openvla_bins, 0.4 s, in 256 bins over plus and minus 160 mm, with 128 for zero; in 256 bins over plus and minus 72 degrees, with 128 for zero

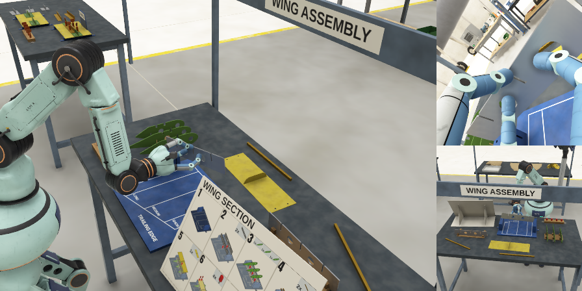R -90 11 1375, 74 -35 57, 11 91 40, 38, tips 0 -4 144, 34 18 145, -34 19 145. Base. Camera 939, 1 -84 -54

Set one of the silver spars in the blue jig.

127 148 137 140 139 143 42 128 128 128 128 128 128 128 128 128 128 128 128
